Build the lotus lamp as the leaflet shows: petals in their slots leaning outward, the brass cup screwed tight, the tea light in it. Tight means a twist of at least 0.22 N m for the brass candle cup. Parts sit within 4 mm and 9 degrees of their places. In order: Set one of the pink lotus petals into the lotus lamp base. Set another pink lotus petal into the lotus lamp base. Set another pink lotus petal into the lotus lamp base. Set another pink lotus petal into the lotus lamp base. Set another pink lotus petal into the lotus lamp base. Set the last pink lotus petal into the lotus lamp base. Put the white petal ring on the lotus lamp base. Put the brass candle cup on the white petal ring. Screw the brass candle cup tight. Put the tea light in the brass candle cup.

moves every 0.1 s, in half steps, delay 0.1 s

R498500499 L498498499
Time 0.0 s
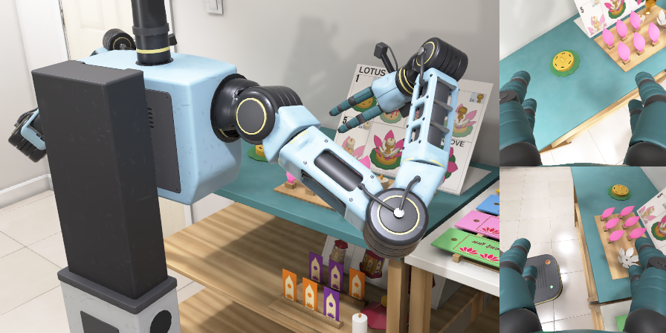C523 R552605556452557566579495562112t519434631i519566631m481566631r481434631e550623469 L455615661571560536528523407112t519566631i519434631m481434631r481566631e365630610

R498494499 L498494499
R498484499e500484500 L498484499e500484500
R499468497e500468500 L499468497e501470498
R498450496e500452500 L498452496e500452500
R498436496e504442500 L498438496e499442506
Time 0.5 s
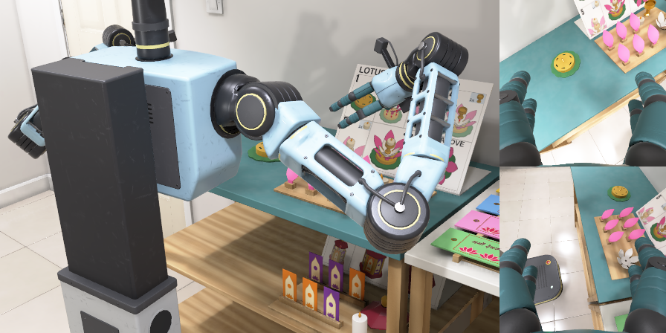C523 R552602556451557566579495562112t519434631i519566631m481566631r481434631e550621469 L455612661571560536528523407112t519566631i519434631m481434631r481566631e365627610

R498436499e504442500 L498436499e499440506
R498438499e503442502 L498436499e500440504
R498440499e502442501 L498440499e501442503
R498442499e500444500 L498442499e500444500
R498442499e500444500 L498442499e500444500
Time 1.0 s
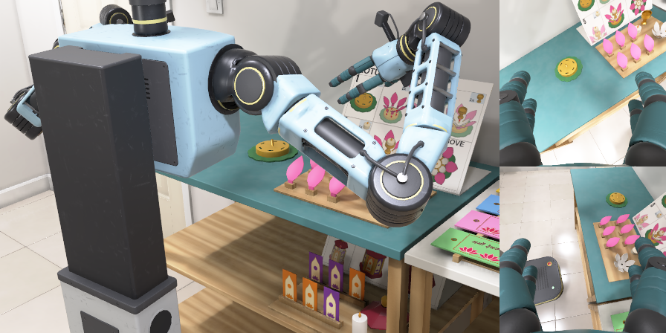C523 R552589556451557566578495562112t519434631i519566631m481566631r481434631e551609469 L455600661571560536528522407112t519566631i519434631m481434631r481566631e364616611

R498444499e498444499 L498444499e501444498
R499444497e498444499 L498444499e501444498
R499446497e498444499 L498446499e499446497
R499454497e494450499 L499452497e499450493
R498468499e494462499 L499466497e499462493
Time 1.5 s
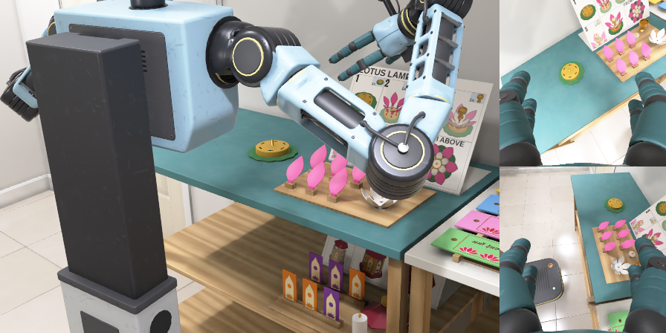C523 R552578556451557566579495562112t519434631i519566631m481566631r481434631e551598469 L455588661571560536528523407112t519566631i519434631m481434631r481566631e365604611

hold
R497492498
hold
hold
L497498498
hold
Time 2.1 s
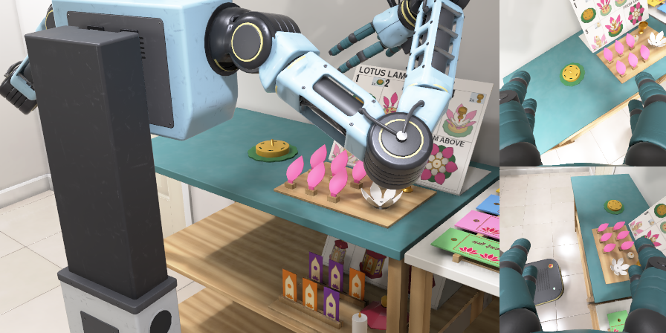C523 R552575556451557566579495562112t519434631i519566631m481566631r481434631e550593469 L455585661571560536528523407112t519566631i519434631m481434631r481566631e365599610

hold
B500502495
B501505487
B501509477
B502513468
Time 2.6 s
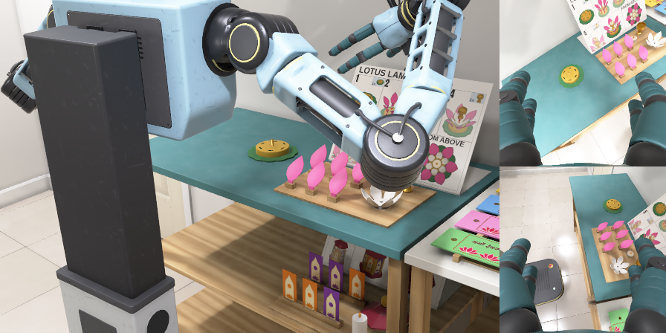C523 R552575554453557568580495560112t519434631i519566631m481566631r481434631e548593468 L458585662572560534526523406112t519566631i519434631m481434631r481566631e365600612

B502517460
B503521452
B503523445
B504525438
B505528432
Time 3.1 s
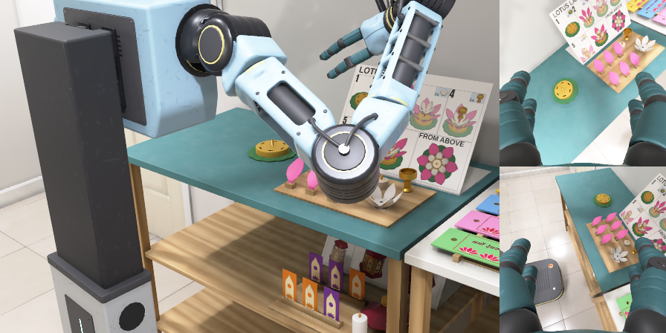C523 R547575543466557575589495544112t519434631i519566631m481566631r481434631e530593459 L474585666577560521508523403112t519566631i519434631m481434631r481566631e373599631

B505530428
B505531424
B506532422
B506533420
B506533420
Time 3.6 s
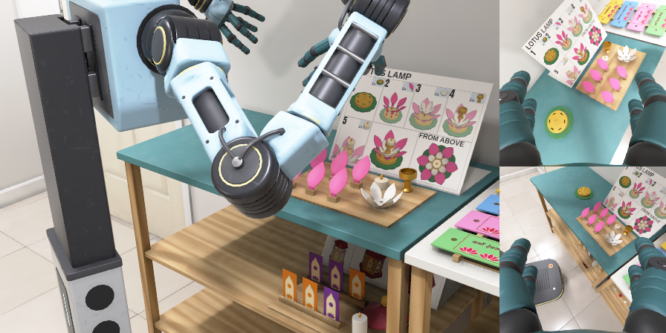C523 R536575527489557582598495517112t519434631i519566631m481566631r481434631e497593451 L501585665580560498480523405112t519566631i519434631m481434631r481566631e394599661

B506533421
B506532423
B505530426
B505528430
B504526435
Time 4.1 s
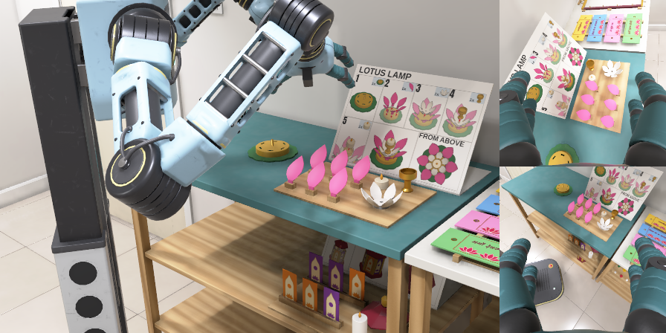C523 R521575515513557581599495487112t519434631i519566631m481566631r481434631e461593454 L528585657576560474453522414112t519566631i519434631m481434631r481566631e425599684

B504524441
B503522448
B503519456
B502515464
B501511473
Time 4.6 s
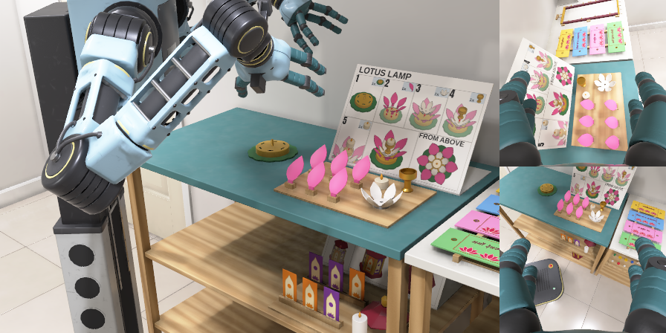C523 R509575509529557577594495468112t519434631i519566631m481566631r481434631e436593462 L544585647569560460437522426112t519566631i519434631m481434631r481566631e451599695

R498500496 B501507482
B501503492
hold
hold
hold
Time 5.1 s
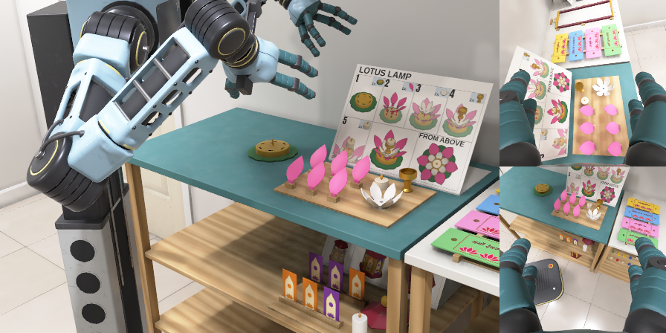C523 R506575507533557575593495463112t519434631i519566631m481566631r481434631e430593465 L548585644567560457434523429112t519566631i519434631m481434631r481566631e458599696

hold
hold
hold
hold
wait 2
L497498494493500501500
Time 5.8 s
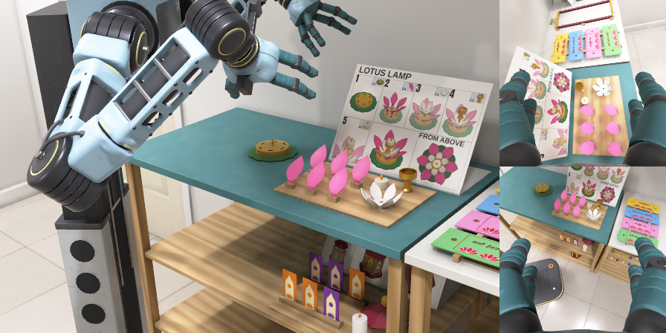C523 R506575507533557575593495464112t519434631i519566631m481566631r481434631e430593465 L548585644567560457434523429112t519566631i519434631m481434631r481566631e458599696

L498500478478498502500e494508494
L501498457459494504500e493516489
L502494436435492509500e485524482
L500484419410490516500e481532473
L497470408385486524500e472540464
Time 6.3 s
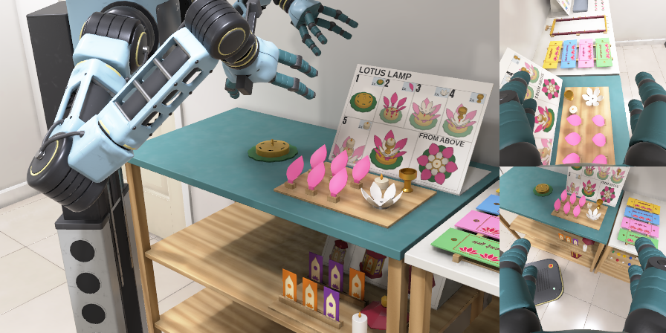C523 R506575507533557575593495464112t519434631i519566631m481566631r481434631e430593465 L548585638567553448435507424112t519566631i519434631m481434631r481566631e457602695

L497456408360484535500e466548455
L497442420335484547500e459552447
L499430444315484558500e451554440
L506426481296484568500e443554431
L512436523280486575500e439552421
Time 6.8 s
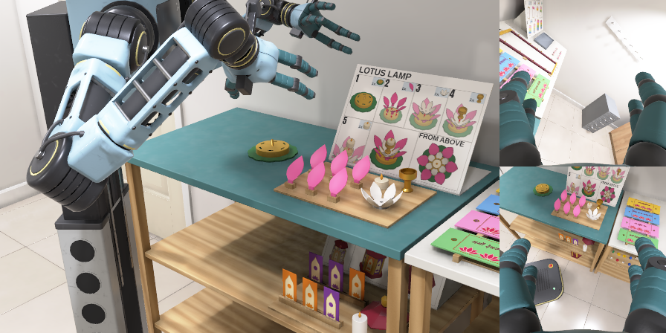C523 R506575507533557575593495464112t519434631i519566631m481566631r481434631e430593465 L548575620567505426454425453112t519566631i519434631m481434631r481566631e450610687

L517464567266488576500e434548414
L519506605257488576500e431542408
L515558631252484568500e431534403
L504616638251478561500e431524399
L481668627256466552500e433516400
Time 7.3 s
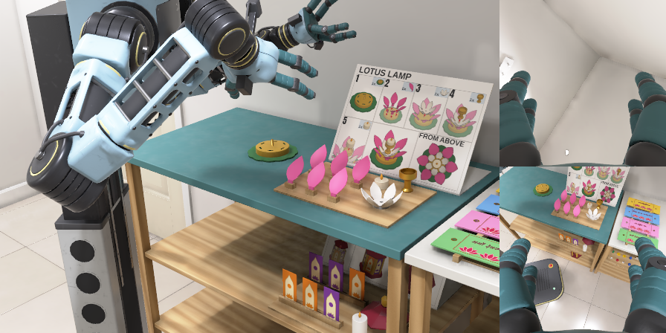C523 R506575507533557575593495464112t519434631i519566631m481566631r481434631e430593465 L552568633586456475498449586112t519566631i519434631m481434631r481566631e437619671

L452706601268452543500e435508403
L420728567286438540500e442502407
L395728527309426536500e448496410
L377712494335420535500e456492415
L369686467360420535500e464490422
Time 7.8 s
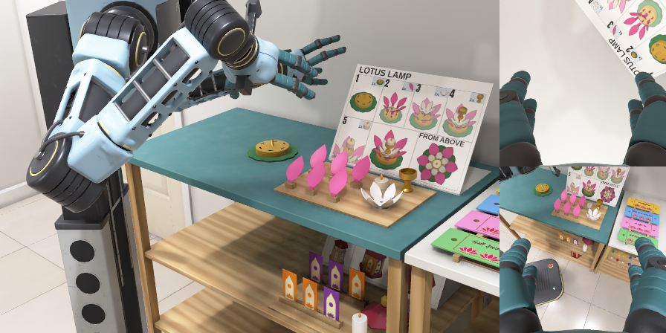C523 R506575507533557575593495464112t519434631i519566631m481566631r481434631e430593465 L544608654589509545467581548112t519566631i519434631m481434631r481566631e424621652

L370652449386424534500e470488432
L382618444410432532500e478490441
L401584448434444527500e485490454
L426556460453460522500e491494467
L454532476471474514500
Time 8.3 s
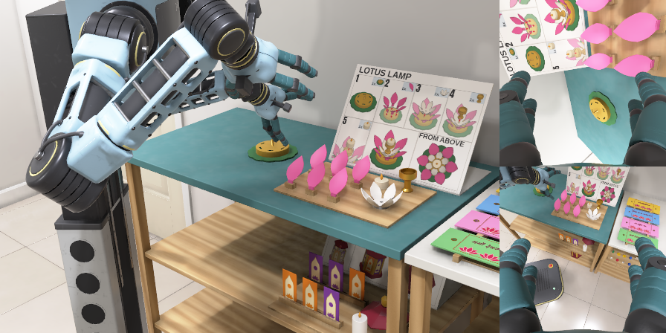C523 R506575507533557576593495463112t519434631i519566631m481566631r481434631e430593465 L519639646555566552448575459112t519566631i519434631m481434631r481566631e417618640

hold
L490506497
hold
hold
hold
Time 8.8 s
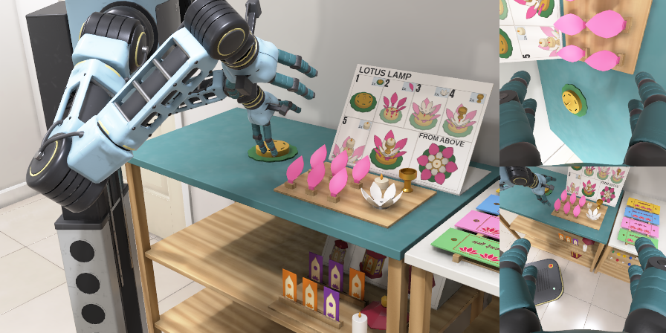C523 R506575507533557576593495463112t519434631i519566631m481566631r481434631e430593465 L513643643545575549449566445112t519566631i519434631m481434631r481566631e416618637

hold
hold
L498500503
hold
hold
L498500503
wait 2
L501504503t500489500i500511500m500511500r500489500
L501506503t500488500i500512500m500512500r500488500
L501510503t500489500i500511500m500511500r500489500
L498514503t500489499i500511499m500511499r500490499
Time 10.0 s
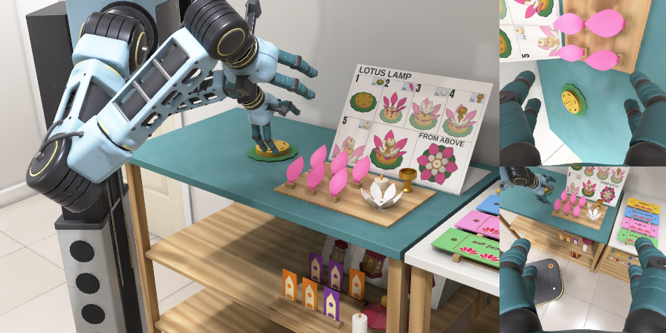C523 R506575507533557576593495463112t519434631i519566631m481566631r481434631e430593465 L513644643545575549449566445099t519557632i519442632m481442632r481558632e416617637

L498520503t500489500i500511500m500511500r500489500
L498524503t500489500i500511500m500511500r500489500
L498528503t500488500i500512500m500512500r500488500
L501532503t500495500i500511500m500511500r500489500
L501534503t500495500i500504500m500504500r500496500
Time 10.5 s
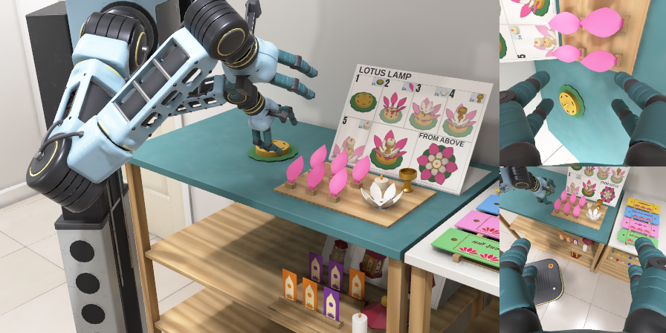C523 R506575507533557576593495463112t519434631i519566631m481566631r481434631e430593465 L513648643545575549449566445067t519540631i519457631m481457631r481543631e415617638

L500538504t500497500i500504500m500504500r500496500
L500540504t500493499i500508499m500508499r500492499
L500542504t500499500i500502500m500502500r500498500
L500542504
L500542504r500502500
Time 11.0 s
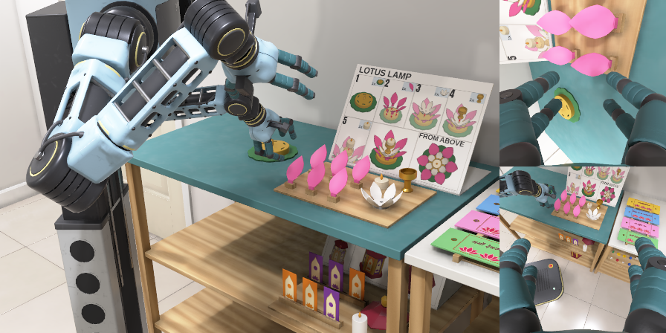C523 R506575507533557576593495463112t519434631i519566631m481566631r481434631e430593465 L513656643545575549449566445050t519533631i519467631m481467631r481533631e415617639

L505538507500502500500
L507534511
L508528514
L508524514e512506511
L509520512
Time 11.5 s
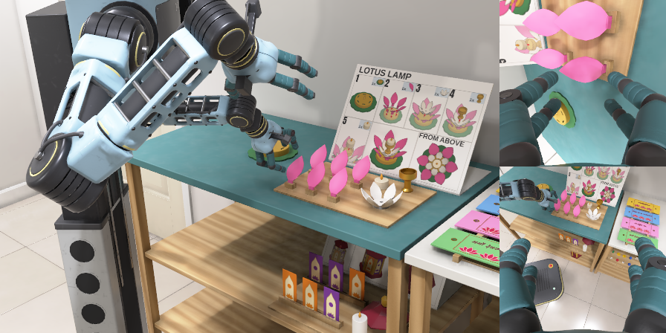C523 R506575507533557576593495463112t519434631i519566631m481566631r481434631e430593465 L514663645545575549449566445054t519535631i519465631m481465631r481535631e416618640

L507514511
L506510510
L503508506
hold
hold
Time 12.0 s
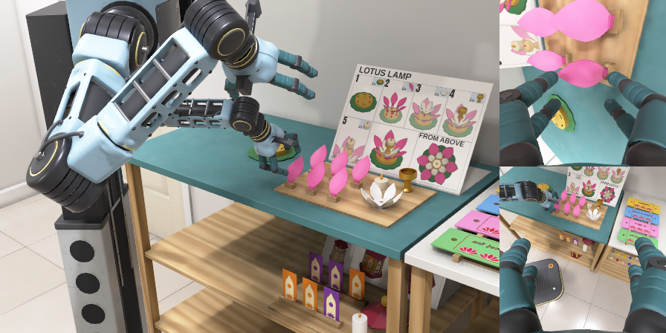C523 R506575507533557576593495463112t519434631i519566631m481566631r481434631e430593465 L516666646545575549449566445054t519535631i519465631m481465631r481535631e418619641

hold
L505510507
L512520516500498500500
L521532524
L525540528
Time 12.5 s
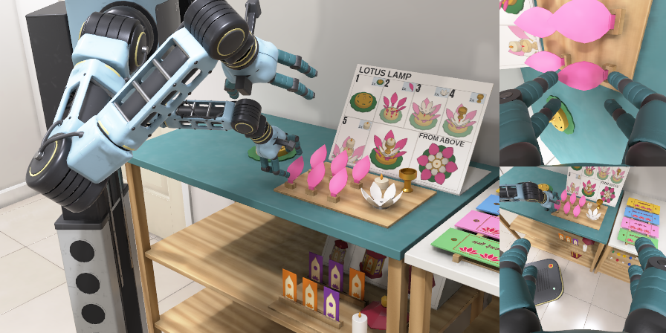C523 R506575507533557576593495463112t519434631i519566631m481566631r481434631e430593465 L517668648545575549449566445054t519535631i519465631m481465631r481535631e419619641

L524540527
L518534524
L511522518
L507514511
L503508506
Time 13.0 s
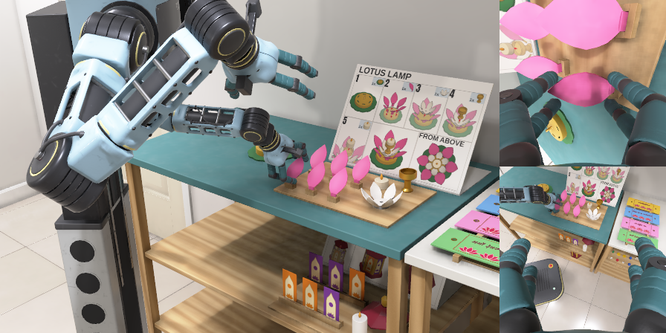C523 R506575507533557576593495463112t519434631i519566631m481566631r481434631e430593465 L521675652545575549449566445054t519535631i519465631m481465631r481535631e423621643

hold
hold
hold
Lt500495500i500505500m500505500r500495500
hold
Lt500495500i500505500m500505500r500495500
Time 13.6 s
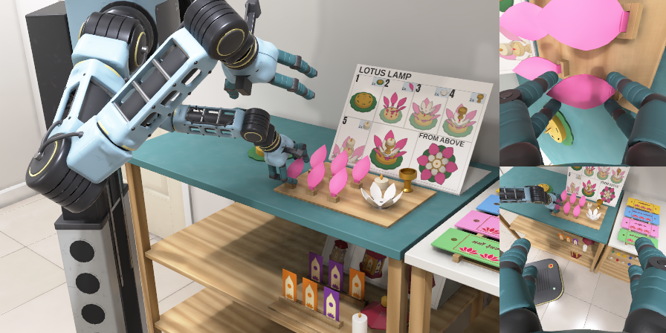C523 R506575507533557576593495463112t519434631i519566631m481566631r481434631e430593465 L522676652545575549449566445051t518533631i519466631m481466631r481535631e424622643

Lt500499500i500502500m500502500r500498500
Lt500497499i500504499m500505499r500495499
hold
hold
L501486503
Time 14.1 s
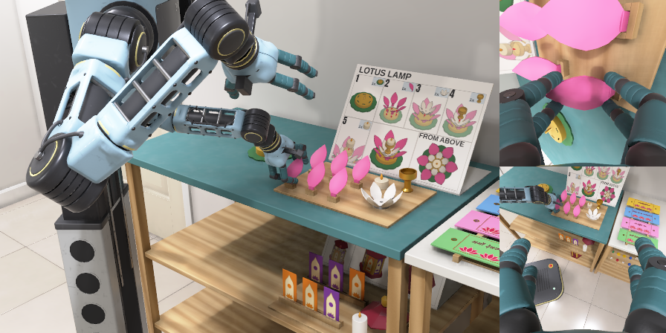C523 R506575507533557576593495463112t519434631i519566631m481566631r481434631e430593465 L522676652545575549449566445045t519531631i519470631m481468631r481532631e424622643

L500468504501502503500
L496450516502514513500
L491440532503530527500e496494551
L485446551506554542500e500490590
L480458567506574554500e505480620
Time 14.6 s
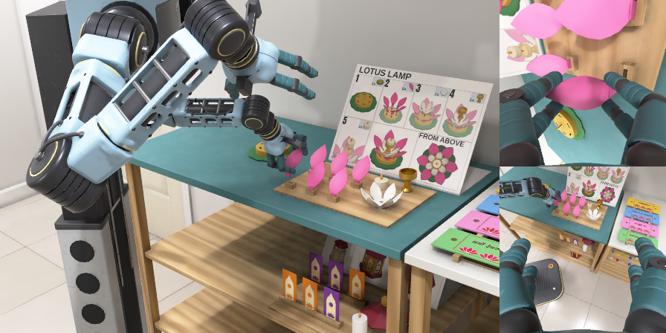C523 R506575507533557576593495464112t519434631i519566631m481566631r481434631e430593465 L521668655542578546439562451045t519531631i519470631m481468631r481532631e423621646

L478474575504590558500
L478482579501598558500
L478486579497602554500
L478488579493604549500
L479490578485606542500
